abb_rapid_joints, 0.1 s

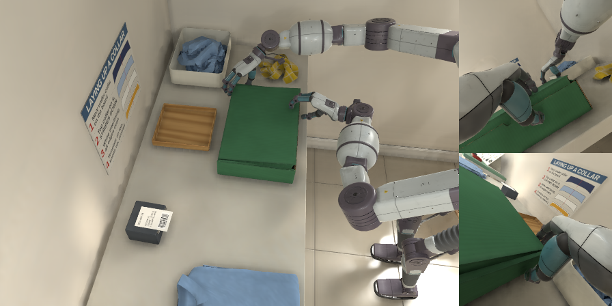R joints 77 46 -57 57 -64 43 118, 917 -390 68, 26 23 -94, 69 63 34, 79, tips 21 7 153, 30 106 155, 6 108 154. L joints 81 7 -101 103 -26 -86 98, 644 -275 99, 69 -18 -70, -69 14 -71, 57, tips 21 -19 153, 30 -96 154, 6 -97 154. Torso joints 486. Base. Camera 787 871 1290, 8 -60 -80, -99 -13 0
T_ROB_R: MoveAbsJ [77.4,46.5,-57.3,57.0,-64.3,42.6,118.0], vmax, fine, tool0;
T_ROB_R: g_MoveTo 79.3;
T_ROB_R: Set_thumb [21.2,7.5,152.9];
T_ROB_R: Set_index [29.9,106.0,154.5];
T_ROB_R: Set_middle [5.5,108.3,154.4];
T_ROB_L: MoveAbsJ [81.0,7.3,-100.6,102.6,-26.0,-86.0,97.6], vmax, fine, tool0;
T_ROB_L: g_MoveTo 57.1;
T_ROB_L: Set_thumb [20.8,-19.4,153.3];
T_ROB_L: Set_index [29.7,-96.4,154.4];
T_ROB_L: Set_middle [6.0,-97.4,154.5];
Set_torso [486.5];
Set_base [0.0,0.0,0.0];

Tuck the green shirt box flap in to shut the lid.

T_ROB_R: MoveAbsJ [77.5,46.4,-57.2,57.0,-64.2,42.6,117.9], vmax, fine, tool0;
T_ROB_R: g_MoveTo 79.6;
T_ROB_R: Set_thumb [21.3,7.5,153.0];
T_ROB_R: Set_index [29.9,107.0,154.6];
T_ROB_R: Set_middle [5.6,108.7,154.4];
T_ROB_L: MoveAbsJ [80.4,7.1,-101.9,101.1,-26.8,-85.7,97.6], vmax, fine, tool0;
T_ROB_L: g_MoveTo 56.3;
T_ROB_L: Set_thumb [20.9,-19.5,153.4];
T_ROB_L: Set_index [29.6,-95.8,154.4];
T_ROB_L: Set_middle [6.0,-95.3,154.4];
Set_base [-0.1,0.0,0.0];
